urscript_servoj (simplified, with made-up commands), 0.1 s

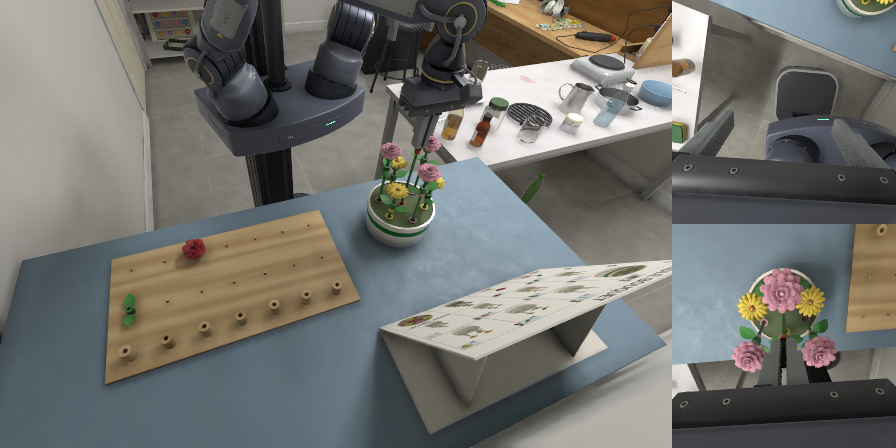R joints -23 50 12 61 -26 82 53, 539 10 258, -1 0 -100, -26 -96 0, 5. L joints -32 -8 -6 110 -19 87 28, 296 193 351, 0 0 -100, 0 -100 0, 110. Torso joints 575. Camera 863 -456 632, -49 41 -76, 59 81 6
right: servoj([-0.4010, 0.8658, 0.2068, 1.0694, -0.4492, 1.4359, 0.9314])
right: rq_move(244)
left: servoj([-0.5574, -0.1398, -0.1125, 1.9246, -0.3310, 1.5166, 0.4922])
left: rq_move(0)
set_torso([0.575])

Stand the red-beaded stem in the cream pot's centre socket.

right: servoj([-0.4013, 0.8658, 0.2064, 1.0707, -0.4500, 1.4348, 0.9320])
right: rq_move(195)
